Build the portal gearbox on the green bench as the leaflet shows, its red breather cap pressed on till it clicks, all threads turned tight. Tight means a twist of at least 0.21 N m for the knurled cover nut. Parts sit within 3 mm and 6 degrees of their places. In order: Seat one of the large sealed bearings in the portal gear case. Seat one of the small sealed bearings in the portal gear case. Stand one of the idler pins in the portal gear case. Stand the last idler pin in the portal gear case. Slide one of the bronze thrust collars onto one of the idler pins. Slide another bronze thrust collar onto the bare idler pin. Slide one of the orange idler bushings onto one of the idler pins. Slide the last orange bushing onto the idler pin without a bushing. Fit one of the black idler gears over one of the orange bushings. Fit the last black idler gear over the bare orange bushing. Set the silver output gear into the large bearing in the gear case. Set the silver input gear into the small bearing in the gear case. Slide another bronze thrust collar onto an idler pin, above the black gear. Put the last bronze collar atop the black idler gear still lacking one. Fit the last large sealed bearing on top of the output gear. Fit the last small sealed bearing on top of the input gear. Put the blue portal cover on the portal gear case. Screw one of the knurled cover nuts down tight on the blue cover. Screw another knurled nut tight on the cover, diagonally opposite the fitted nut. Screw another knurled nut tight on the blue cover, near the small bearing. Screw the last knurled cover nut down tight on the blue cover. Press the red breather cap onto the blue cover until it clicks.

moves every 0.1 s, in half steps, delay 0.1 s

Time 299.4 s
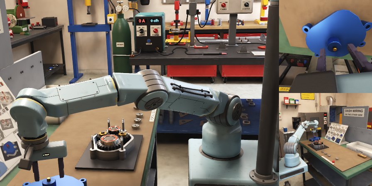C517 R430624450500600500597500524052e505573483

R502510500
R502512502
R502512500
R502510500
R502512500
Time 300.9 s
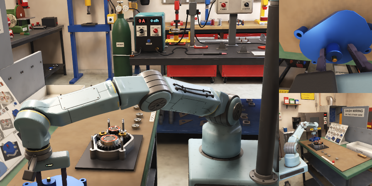C517 R431631450500600500597500524050e507573481

R500500500500500500460
R500500500500500500461
hold
hold
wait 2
R500472500
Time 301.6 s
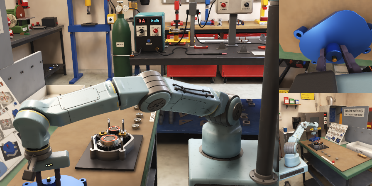C517 R431631450500600500597500524036e506573482

R500444500
R504422506
R509418514
R515428525500496500500
R524442537500490500500
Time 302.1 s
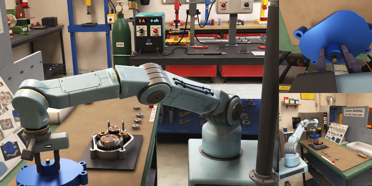C517 R433614453500600500597500525036e508565485

R532460549500480500500
R537472556502470500500
R541478560502464498500e545436518
R541480560502464498500
R539482560500466498500
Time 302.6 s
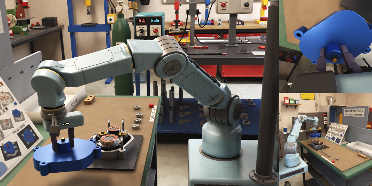C517 R442608468499600500586501551036e521546490

R539480560500466498500
R537482560502466498500
R539482562502464498500
R539482562502464498500
R539480560502466498500
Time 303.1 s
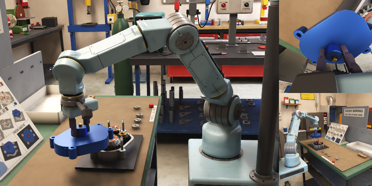C517 R453605485499600500564501577036e530532501

R539480560502466498500
R537482560502466500500
R537482560502466500500
R539482560502466498500
R539482562502466498500
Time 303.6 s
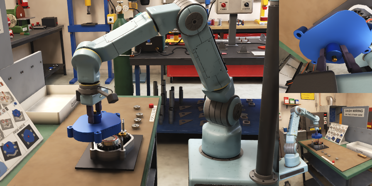C517 R463602501500600500534500594036e539521515

R537482560502466500500
R537486556502468500500
R534492552502474500500
R522512537502486500500
R509532516
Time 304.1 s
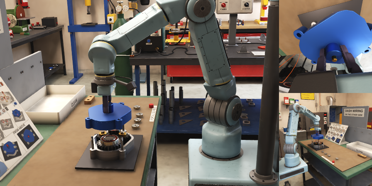C517 R472601515499600500509500600036e546516526

R502530502
R502514500
R502502500
hold
R500494500
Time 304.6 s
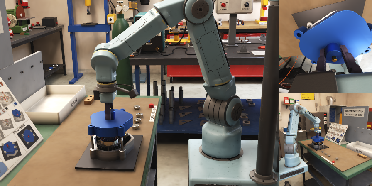C517 R472607516500600500509500600036e544517524

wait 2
R500496500
R502500500
R502504500
R500504500
R500504500
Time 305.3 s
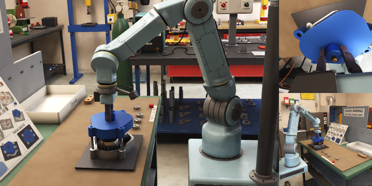C517 R472608516500600500509500600036e543517524

R502504502
R500504500
R500506500e495506488
R500506500
R502506500
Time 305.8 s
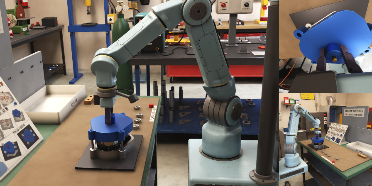C517 R472611515500600500510500600036e542518522

R500506502
R500506502
R500504500
R502504500
R502504500
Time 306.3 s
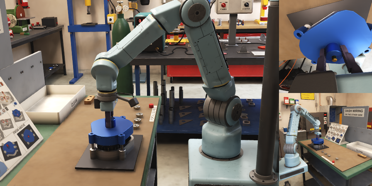C517 R472615516500600500509500600036e541519521

R500504502
R500506502
R500506500
R502504500
R500504500
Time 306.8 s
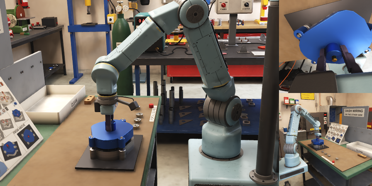C517 R472617516500600500510500600036e539519520

R500506500
R500506500
R500504500
R500504500
hold
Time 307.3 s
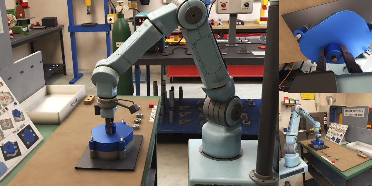C517 R472620516500600500510500600036e538520520

R500494500
hold
hold
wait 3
R500494500502500500510
R500500500500500500509
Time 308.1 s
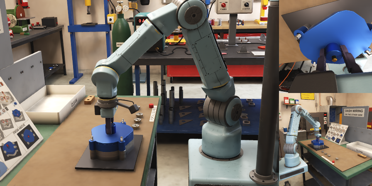C517 R472619516500600501510500600037e538520520

R502502500
hold
hold
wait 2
R500492500
R500480498
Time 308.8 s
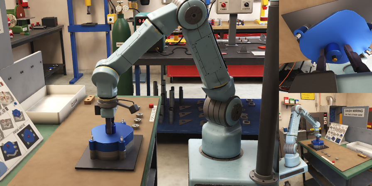C517 R472619516500600500510500600045e539520520

R500456498
R500436498
R502428500
R500424502
R500424502
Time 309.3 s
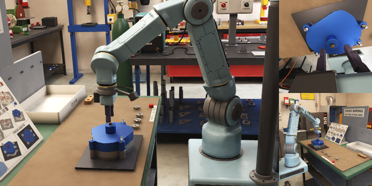C517 R472604515499600500510500600045e546516525

R500424500
R500426500
R500424500
R500424500
R504430506500498500500
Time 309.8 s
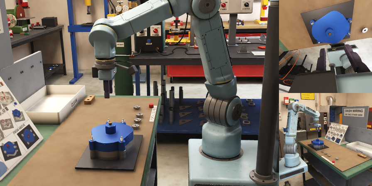C517 R472583515500600500510500600045e551513530

R513454527500486498500
R522484549500472498497
R527526567500452500500
R531556573502436500500
R536570574502430500500
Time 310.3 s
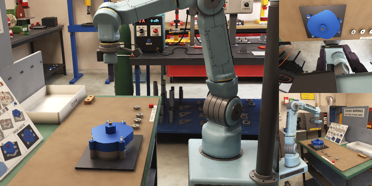C517 R477579527500600500481500598042e557511538

R536570574500430500500
R534570577500428500500
R534570577502428500500
R534570575502428502500
R534568575502430502500
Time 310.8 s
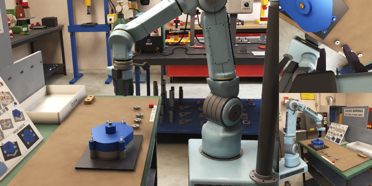C517 R487599548500600500423500564042e560511544

R533566573502432500500
R533566571500432500500
R529564565500440500500
R527564559502450500500e456510498
R518562539502470500500e450512494
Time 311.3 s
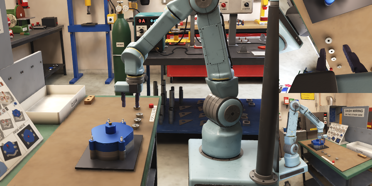C517 R496618567500600500400500508042e551512545

R507558518500488500500e448514494
R502542506
R500526500
hold
R498504500
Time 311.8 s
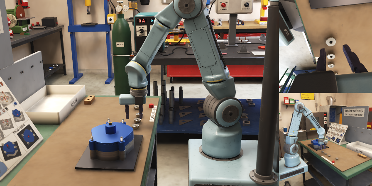C517 R498629571500600500400500499042e542515544

R500500500
hold
hold
R500514496
R502532494
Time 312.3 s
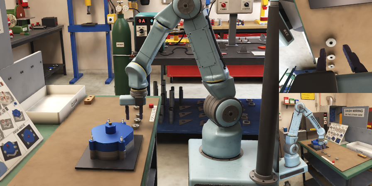C517 R498630571500600500400500499042e541515544

R500538496
R500536498
R498526500
R496512500
R496504500
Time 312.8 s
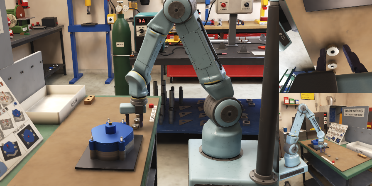C517 R498638570500600500400500499042e534518544

hold
R500500500
R500500500500500500460
R500500500500500500460
R500500500500500500460
